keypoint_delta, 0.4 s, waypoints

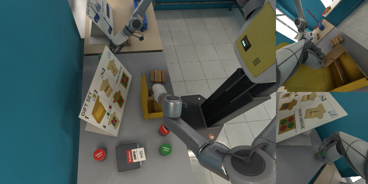R -105 814 709, -25 97 6, -77 -16 -62, 16, tips 16 34 134, 26 66 135, 7 66 135, -11 43 71. L 130 793 386, -18 98 12, 17 15 -97, 0, tips 17 -44 134, 26 -59 135, 7 -58 135, -11 -46 60. Base. Camera 1734, 4 89 46, 100 -5 0

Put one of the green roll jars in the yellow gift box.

R442526483468474563471481558t500500500m500500500r500500500 L496503511479495478484500479t497488495i499506498m499505497r500500500 B500500500
